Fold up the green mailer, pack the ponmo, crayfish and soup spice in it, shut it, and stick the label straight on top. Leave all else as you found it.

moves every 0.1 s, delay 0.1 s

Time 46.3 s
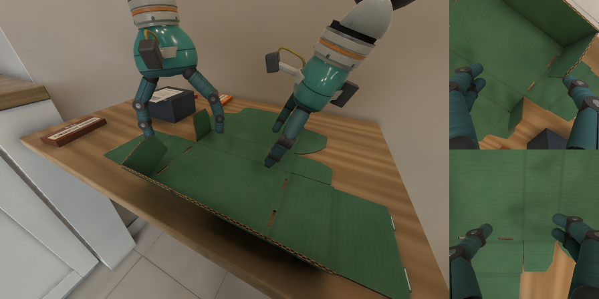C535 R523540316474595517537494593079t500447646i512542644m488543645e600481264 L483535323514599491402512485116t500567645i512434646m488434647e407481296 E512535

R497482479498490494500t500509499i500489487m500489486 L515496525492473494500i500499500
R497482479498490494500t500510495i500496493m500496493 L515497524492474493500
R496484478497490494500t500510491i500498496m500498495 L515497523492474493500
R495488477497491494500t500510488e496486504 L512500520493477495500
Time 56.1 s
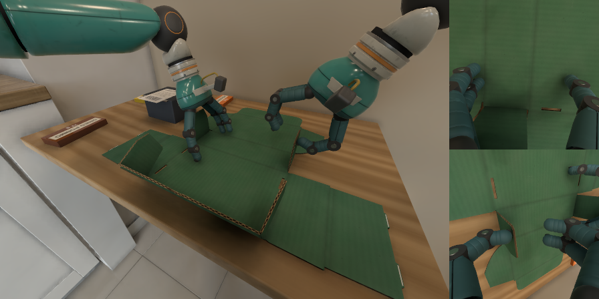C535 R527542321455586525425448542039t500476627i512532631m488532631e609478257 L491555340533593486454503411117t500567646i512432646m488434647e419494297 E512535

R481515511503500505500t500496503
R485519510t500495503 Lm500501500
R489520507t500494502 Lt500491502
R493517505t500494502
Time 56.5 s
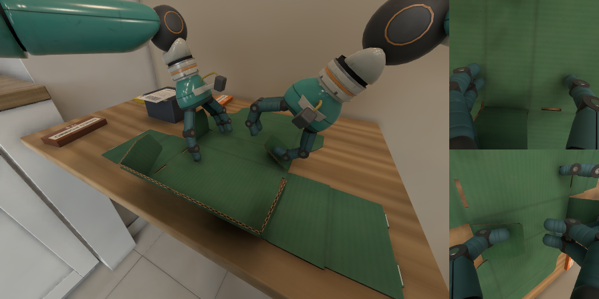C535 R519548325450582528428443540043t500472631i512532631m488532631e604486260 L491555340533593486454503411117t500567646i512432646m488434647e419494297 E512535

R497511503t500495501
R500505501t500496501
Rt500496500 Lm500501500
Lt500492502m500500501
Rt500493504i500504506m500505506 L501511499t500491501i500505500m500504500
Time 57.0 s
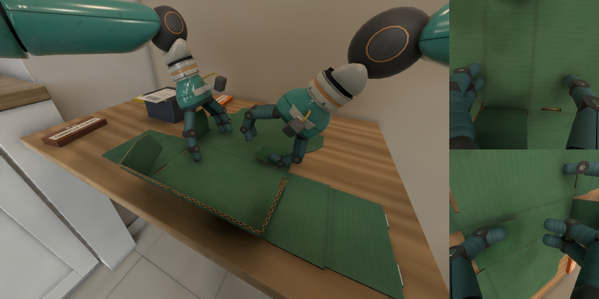C535 R517551326450582528428443540047t500468631i512532631m488532631e601488261 L491555340533593486454503411117t500567646i512432646m488434647e419494297 E512535

R501499500499500500500t500487513i500509515m500509515 L501505499t500487500i500513500m500512500
R500495500499500499500t500469516i500516514m500516514 L500498500t500488500i500512500m500511500
R500493501499499499500t500461509i500525509m500525509 L499491502t500489500i500512500m500513500
R500495500499499499500t500459501i500524503m500524503 L498485503t500494500i500512500m500512500
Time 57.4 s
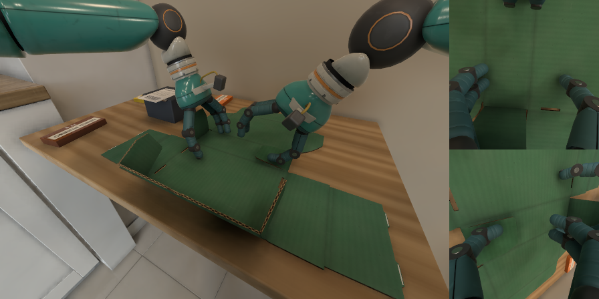C535 R516548326451582528428443540069t500459645i512546645m488546645e601487261 L491554340533593487454504411096t500557646i512444646m488443647e418494296 E512535

R502500498498500498500t500460494m500518500 L498484503501501499500t500496500i500512498m500512500e495489502
R503501496t500465491i500508500 L499484502501503499500t500496500i500512493m500512495
R503500493497501499500t500472489i500503500m500503500 L499484501502505499500t500494499i500513487m500512489
R502497491497503499500t500484491 L499484500502507499500t500492499i500512487m500513485
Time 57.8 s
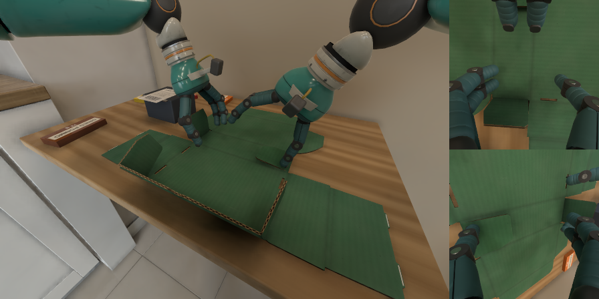C535 R517545326453584526426446541126t500421644i512567647m488567646e601484263 L490547341534593488452506413076t500552646i512460642m488458644e416490297 E512535

R500492491497504498500t500497497 L498483500503508499500t500490495i500511491m500511489
R500491489496504498500t500513505e502488501 L498485499503510499500t500490491i500510496m500511494
R501492489496504498500t500518507 L498486499503511499500t500490488i500509498m500510498
R501493489496503498500t500515505 L499486500504511499500t500489488m500506499
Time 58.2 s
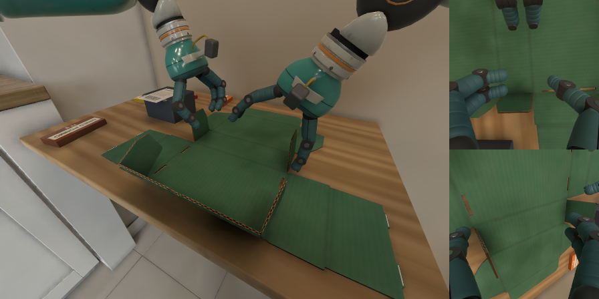C535 R517541321458587524427451549126t500423643i512567647m488567647e602479263 L489538341534593488439512422046t500538637i512475631m488474631e415486298 E512535

R499494489496503497500 L498488500504512499500t500490493i500504500m500504500
R497495489496502496500 L497490500503514500500t500492497m500502500
R493497490496501495500 L496493502503516501500t500494499
R490499491496500494500 L497497503504519502500t500495500
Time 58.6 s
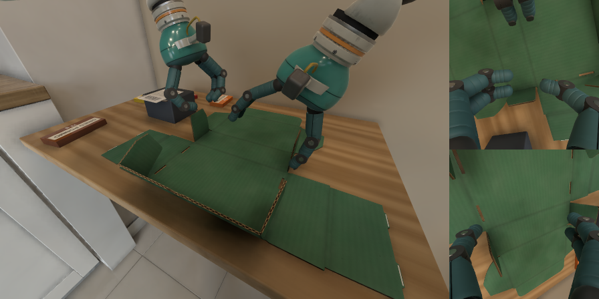C535 R517538316463590521427457553119t500431645i512567647m488567647e602477264 L488533341532594487426516435032t500528630i512479631m488478631e415484298 E512535

R488501491496499493500 L496501504504521503500t500494499i500502499m500502499
R486501492496498492500 L495502504504523504500t500491497i500505498m500505498
R485502492496497492500 L494503504504524504500t500499500i500501500m500501500
R485503492496497492500 L494503505504524504500i500498501m500499501
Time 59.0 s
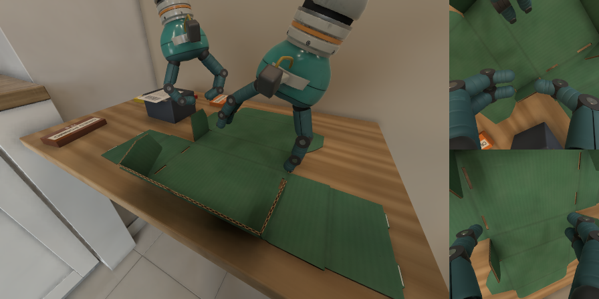C535 R511538312474596514421471553119t500431645i512567647m488567647e592473270 L486533343521596483406515468020t500519628i512482630m488481629e420481300 E512535

R485503491497497492500 L495503505504524505500i500497501
R485502491497497492500 L495504504504524505500
R485502492496498492500 L495503504504524504500m500499500
R485502492496498492500 L494503503504523504500e505493503
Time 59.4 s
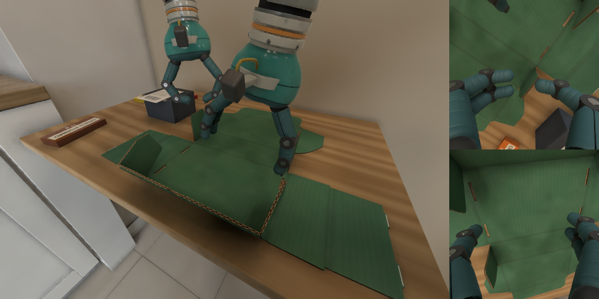C535 R505539309484598509416482551119t500431645i512567647m488567647e584472274 L483534345510598483400510500026t500523629i512479631m488479631e424479302 E512535

R485502492497497492500 L495503504505523504500
R486503492497497492500 L495504504504523504500
R487504493497498493500 L497505504503520503500
R490507494497499495500 L498508504502515503500
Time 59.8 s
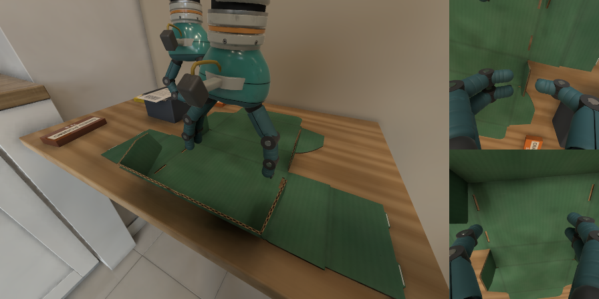C535 R499540305496600504413495549119t500431645i512567647m488567647e573470278 L481535346499599488406503535027t500523629i512479631m488479631e427477303 E512535

R494510496498499497500 L499511505500510503500
R497512498499499498500 L501512506499506502500
R499514499e495504500 L503514506498503502500
R499514500 L503515506497501502500
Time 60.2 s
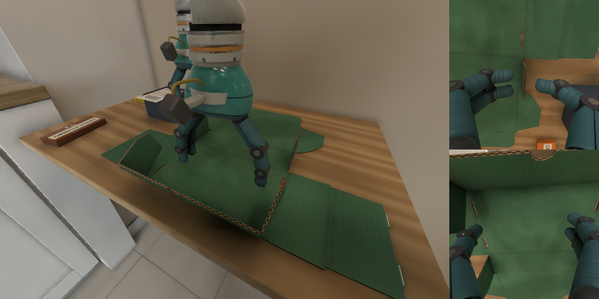C535 R497544303501600501412500548119t500431645i512567647m488567647e567472279 L481540349494599488412500548027t500523629i512479631m488479631e431478303 E512535

R500514500 L504515506497500501500
R500515500 L504516506498499501500
R500515500 L503516507498500502500
R500514500 L503515506498500502500
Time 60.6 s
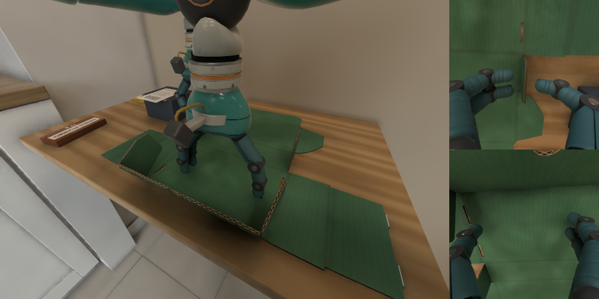C535 R497551303501600501412500548119t500431645i512567647m488567647e565476279 L482547352491598483412500548027t500523629i512479631m488479631e443481303 E512535

R500509500 L503509503
L501503501
L500500500500500500500
hold
L500501500
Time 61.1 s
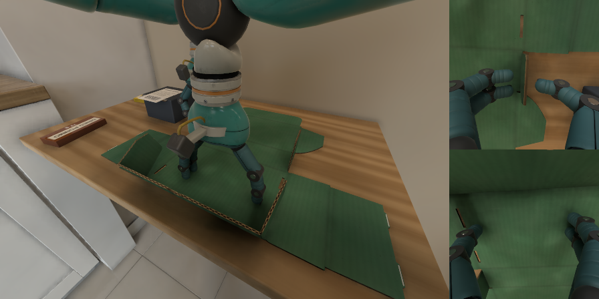C535 R497554303501600501412500548119t500431645i512567647m488567647e565477278 L483550352490598482412500547027t500523629i512479631m488479631e447481302 E512535

hold
hold
hold
R500500499
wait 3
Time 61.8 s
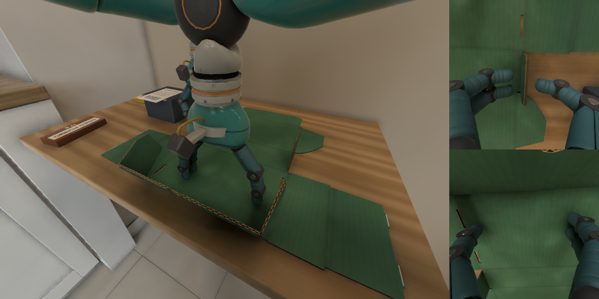C535 R497554303501600501412500548119t500431645i512567647m488567647e565477278 L483550352490598482412500547027t500523629i512479631m488479631e447481302 E512535

R500505500 Lt500494500i500505500m500505500
R500509500
R500509500 L500500500i500505500m500505500
R501510499500500499500 Lt500497500i500505500m500505500
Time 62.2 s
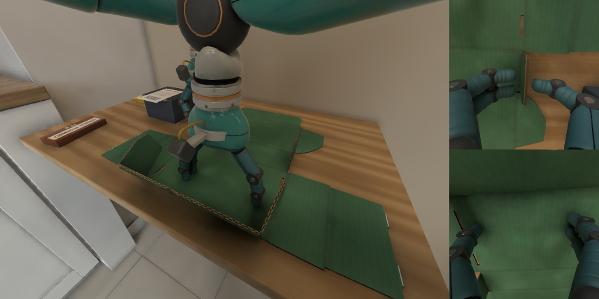C535 R496555304500600502412499548120t500431645i512567647m488567647e565478278 L483550352490598482412500547017t500517629i512483631m488483631e447481302 E512535

R501511499 Lt500498500i500505500m500505500
Rt500501501i500501500 Lt500497500i500505500m500505500
Lt500497500i500505500m500505500
Rt500502501 Lt500496500i500505500m500505500
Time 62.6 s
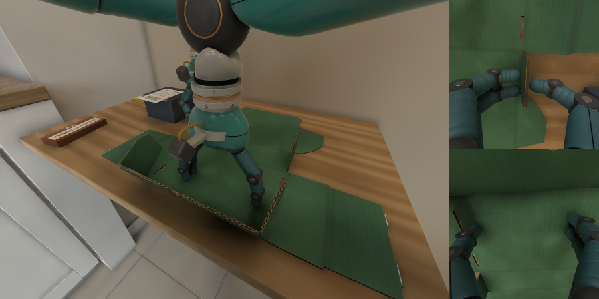C535 R496555304500600502412499548120t500430645i512567646m488567647e565479278 L483550352490598482412500547009t500515630i512488631m488488631e447482302 E512535

Lt500496500i500505500m500505500
Lt500496500i500505500m500505500
Rt500502501 Lt500496500i500504500m500504500
Lt500498499i500502499m500502499
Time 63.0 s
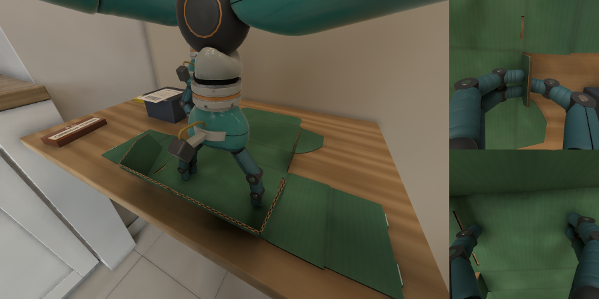C535 R496555304500600502412499548120t500431645i512567646m488567647e565479278 L483550352490598482412500547001t500511630i512493631m488493631e447482302 E512535

Lt500493495i500505496m500506496
Lt500488491i500509493m500510493
Ri500502501 Lt500487490i500510493m500511492
Rt500503502 Lt500486491i500512493m500512493
Rt500503501 Lt500487491
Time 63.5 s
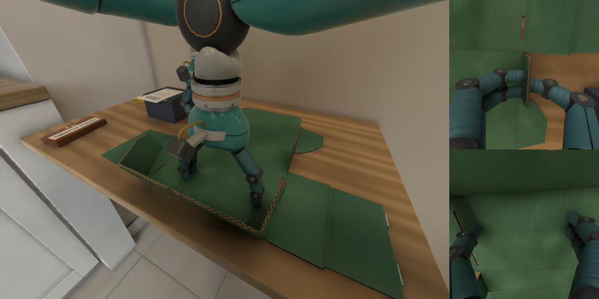C535 R496555304500600502412499548120t500431645i512567646m488567647e565478278 L483550352490598482412500548000t500509629i512494630m488494631e447482302 E512535

hold
Lm500513492
L499499502502500500500
L498497499506500497500
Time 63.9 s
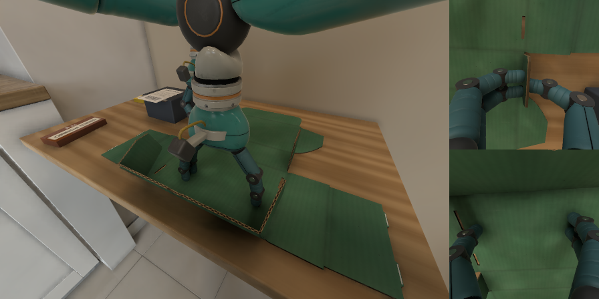C535 R496555304500600502412499548119t500431646i512567647m488567647e565478278 L483550352490598482412500548000t500509629i512494631m488494631e447482302 E512535

Ri500501499 L497495497510500494500
L496494495513500493500
L496494493515500492500
L496494492515500491500e453499493
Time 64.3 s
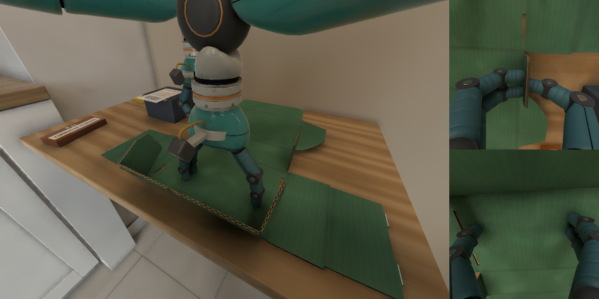C535 R496555304500600502412499548119t500431645i512567646m488567647e565478278 L483549351497600495412500548000t500509629i512494631m488494631e431483302 E512535

L496495492515500491500
L495496492515500491500
L495497491515500491500
L494498488515500491500
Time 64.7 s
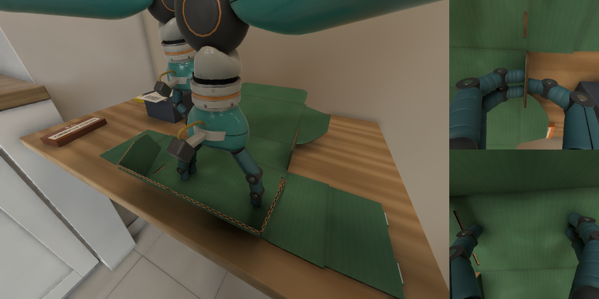C535 R496555303500600502412499547120t500431645i512568646m488568647e565478278 L481547348510598519412500548000t500509629i512494631m488495631e412483298 E512535

L492499484515500492500
Rt500503501 L491503481510500494500
Ri500501501 L490506480
L492507484
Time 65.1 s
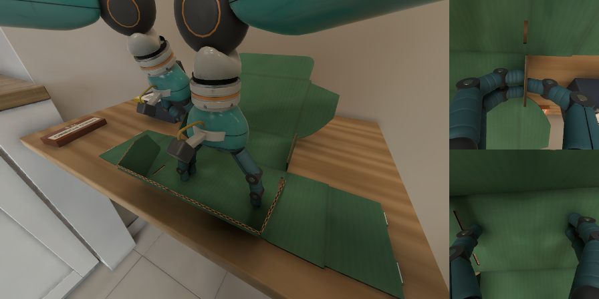C535 R496555303500600502412499547120t500431645i512568646m488568647e565478278 L479546344520590538412500547000t500509629i512494631m488495631e399485291 E512535

hold
L498505496
hold
Rt500503502
L495507492495500502500
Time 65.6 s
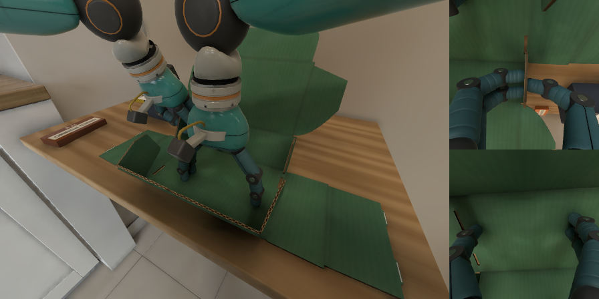C535 R496555303500600502412499547119t500431645i512568647m488568647e565478278 L477547340521590539412500547000t500509629i512495631m488495630e396486290 E512535

L491511486490499505500i500512491m500511494
Rt500503501 L491514484488497507500
L493514486488495507500
L497512489490491505500
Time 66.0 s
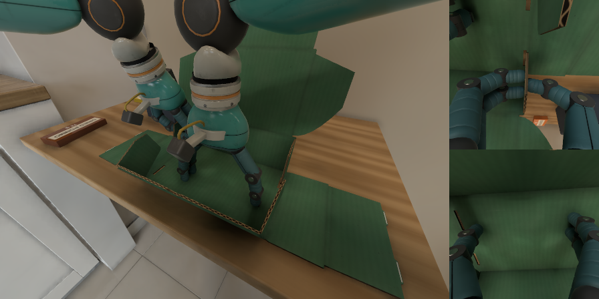C535 R496555303500600501412499547119t500432646i512568647m488568647e565478279 L475549336516594530411500545000t500509629i512495631m488495630e397485290 E512535

L501509491494485502500
L502508492497482501500
L503508493498482501500
Rt500503500i500500499 L503508494498482501500
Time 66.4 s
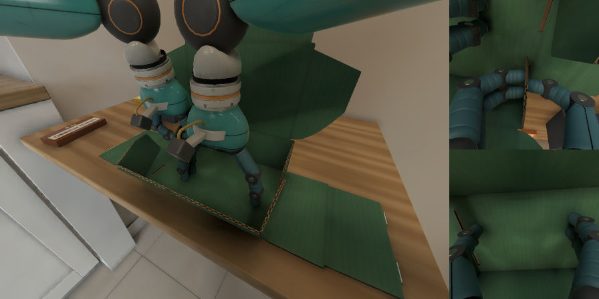C535 R496555303500600501412499547119t500432646i512568647m488568647e565478279 L475552333508597525404501528000t500509629i512495631m488494630e401488292 E512535

L503508494498482501500
L501508495498487501500
Rt500503501 L499508495498494501500
Ri500499501
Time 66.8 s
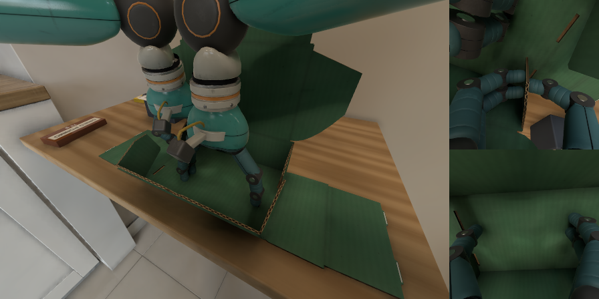C535 R496555303500600502412499547120t500431645i512568646m488568646e565478278 L477553332502597526400501504000t500509629i512495631m488494630e406490293 E512535

hold
R502510500t500504501i500496501m500497500 Lt500487492i500512490
R502496500t500511500i500488500m500489500
R501476500t500513500i500486500m500487500
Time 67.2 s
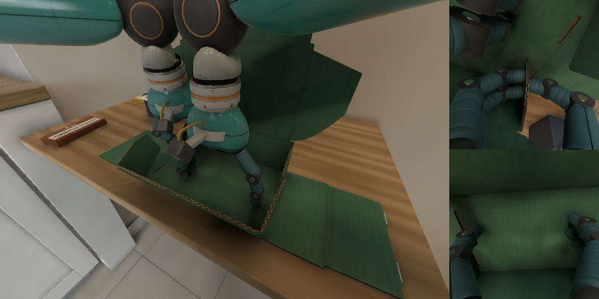C535 R496555303500600501412500547118t500432645i512568646m488567646e565478278 L477553332502597525400501504000t500509629i512495631m488494630e406490293 E512535

R502459496499500501500t500510500i500487500m500487500e509475502
R506458489496499502500t500505500i500487500m500487500e515475499
R507469478494500503500t500504500i500487497m500487498e517484497
R503483468495500502500t500505500i500487493m500487494
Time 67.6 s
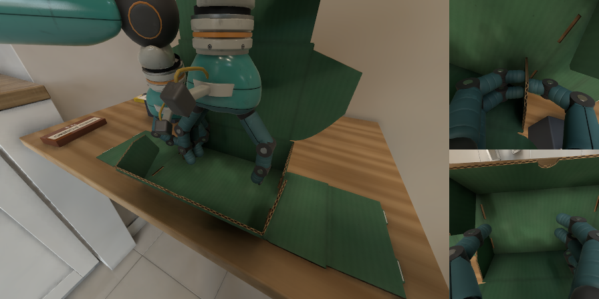C535 R498539300499600498412500547088t500445645i512549646m488550646e569470279 L477553331501597525400500504000t500509629i512494630m488494630e406490293 E512535

R497495460497500501500t500507500i500486486m500487488
R492501456498500501500t500509499i500493491m500489486
R491509459t500510495i500496493m500496493
R493517466t500510491i500498496m500498495
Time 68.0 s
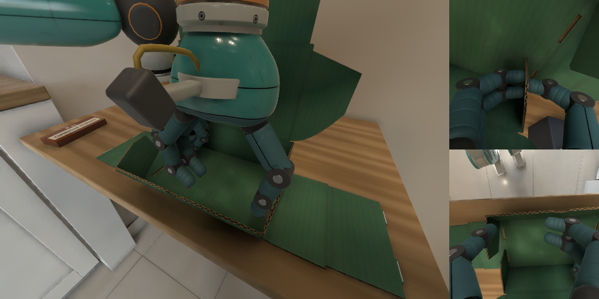C535 R497537282496600495412499547063t500454645i512534634m488533633e573469278 L477553331501597525400501503000t500509629i512494630m488494630e406490293 E512535

R497522482t500510488m500499498 Lt500488493m500511495
R502524501t500504493
R508518515t500503495
R516512525t500502496
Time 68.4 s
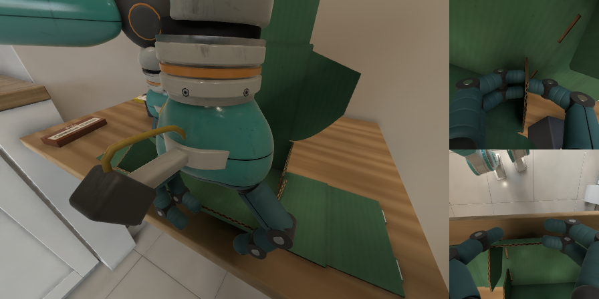C535 R496545277495600495411498546048t500464633i512532631m488526625e573475277 L477553331501597525400500503000t500509629i512494630m488495630e406490293 E512535

R518497518t500503499i500498500m500504505e513492498
R520480503t500506500i500494498m500502506
R525472495501501500500t500501500i500499500m500503503
R538478497504500502500t500500498i500502500
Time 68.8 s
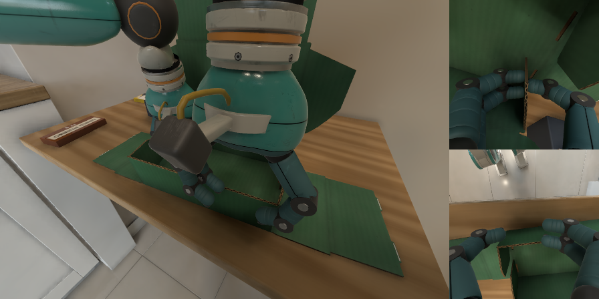C535 R503539280496600495411499547043t500469632i512529630m488529630e578471276 L477553331501597525400500503000t500510629i512495630m488495630e405490293 E512535

R547486501504500503500t500498498i500503501m500503501
R549490502504500503500 L501507497
R548494503505500503500
R547499504504500503500
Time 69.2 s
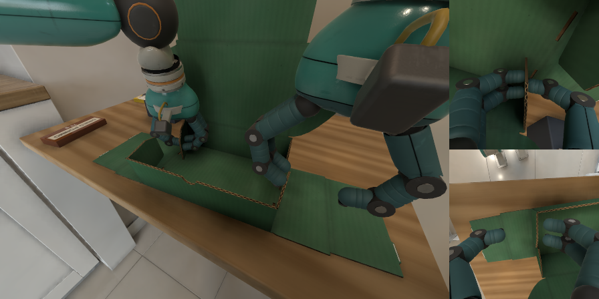C535 R526533281491600503412490546048t500467630i512531631m488532631e604465263 L477553331501597525400500503000t500510629i512495630m488495630e405490293 E512535

R543510507503500502500
R539523508e525505474
R533534503499500499500e516510482 Li500513490
R527540498498500497500
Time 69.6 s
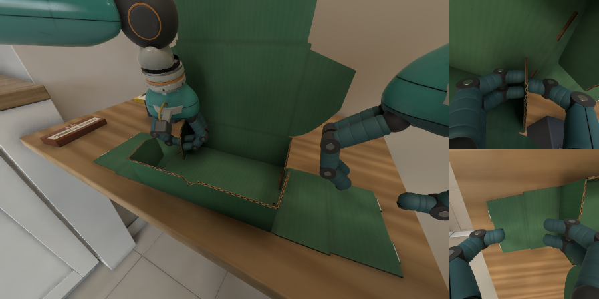C535 R542539283489599506412487546048t500467630i512531631m488532631e615465253 L477553331501597525400500503000t500510629i512495630m488495630e405490293 E512535

R520539495498500496500
R513534495499500496500
R506528496
R502524498
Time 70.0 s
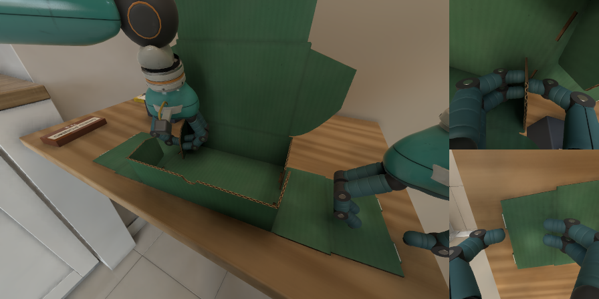C535 R549555281494600504412493546048t500467630i512531631m488532631e618472249 L477553331501597525400500503000t500510629i512495630m488495630e405490293 E512535

R500515500
R500506500
hold
hold
R506502509500497503500t500500502i500501501
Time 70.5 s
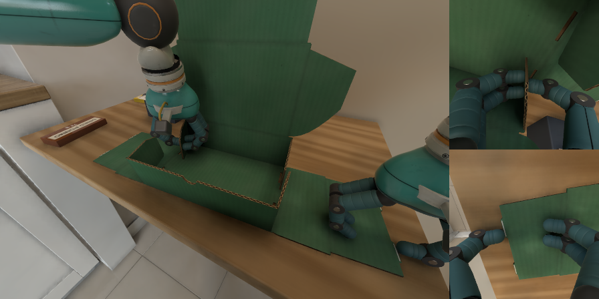C535 R550559281494600504412493546048t500467628i512531630m488532630e617476249 L477553331501597525400500503000t500510629i512495630m488495630e406490293 E512535

R511500517502494506500
R508499517504495508500
R501499512504497509500
R496500508503498506500
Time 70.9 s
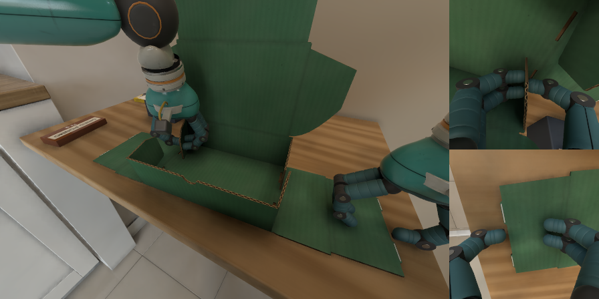C535 R552558287485599507410484540047t500468629i512532631m488532631e621474245 L477553331501597525400500503000t500510629i512495630m488495630e405490293 E512535

R493500505
R493497504501500503500t500499502
R493493504502500505500t500501502
R492488504503500506500
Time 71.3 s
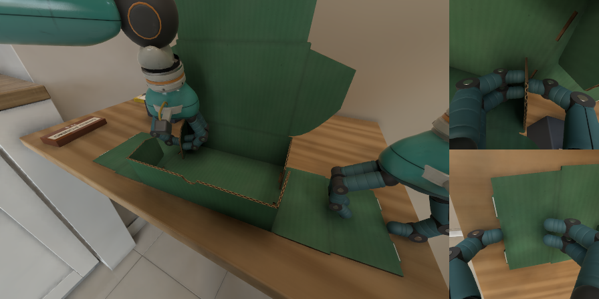C535 R550557288480598508410479539052t500463631i512532631m488532631e621474245 L477553331501597525400500503000t500510629i512495630m488495630e405490293 E512535

R491484505503500507500t500506500
R488480506503499508500 Li500514489m500509496
R485477507504499508500t500511498e502489498
R482476509504500508500t500513497
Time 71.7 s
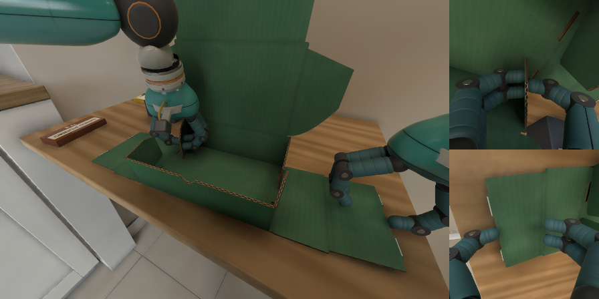C535 R548551289473596511412471538057t500459633i512532631m488532631e622472242 L476553331501597525400500502000t500510629i512494630m488496630e405490293 E512535

R478477510504500509500t500515496
R474482512505499510500t500515496
R471489514506499512500t500514497 Lt500485490i500512493m500508494
R470500515506500514500t500509500
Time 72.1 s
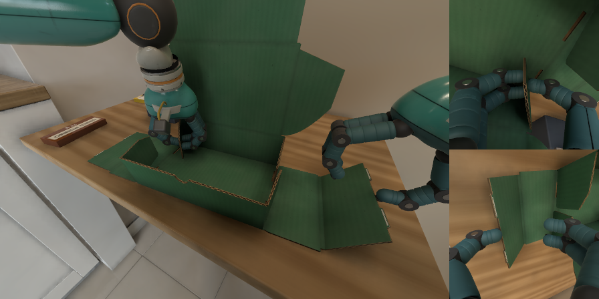C535 R541541292463592516416460536048t500467628i512532631m488532631e623469243 L476553332500597525400500501000t500512630i512494631m488497630e405490293 E512535

R473509514506500514500t500502503
R477516511505500511500t500497504
R479517509503500507500t500496503
R483518508500500500500t500495503
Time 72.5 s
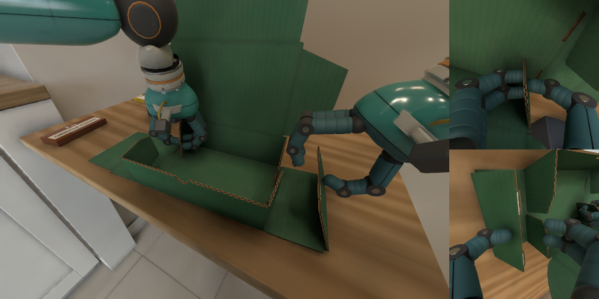C535 R529543297448582523425443532040t500475628i512532631m488532631e621477244 L476553331500597525400500502000t500511629i512494630m488497629e405490293 E512535

R487517506498500495500t500494503
R493511503t500493502
R498505501
R501502500t500495501
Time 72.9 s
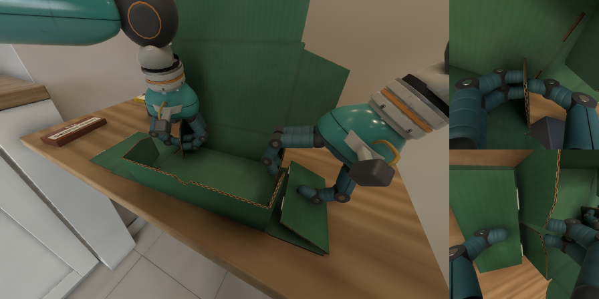C535 R523550300450584522423445533046t500470631i512532631m488532631e615482250 L476553331501597525400500502000t500511629i512494630m488497629e406490293 E512535

Rt500496501
R501499500t500501500i500496500m500496500
R505489497500500501500t500503499i500495500m500495500
R510480493i500495500m500499500
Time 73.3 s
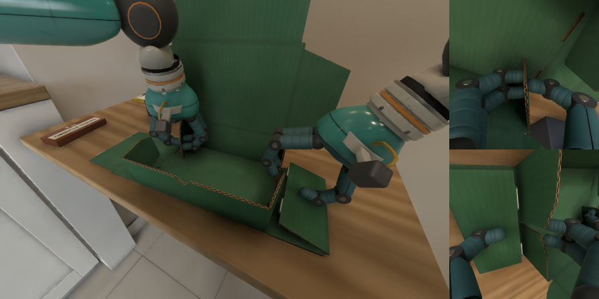C535 R524549299450584522423445533046t500468631i512530631m488531631e616481249 L476553331501597525400500502000t500511629i512494630m488497629e406490293 E512535

R517482491498499496500t500503499i500495500m500501500
R522491490495499489500t500506500i500495500
R523501490494500485500t500505500i500495500e499482505
R522508491493500484500t500499500i500495500e495486508
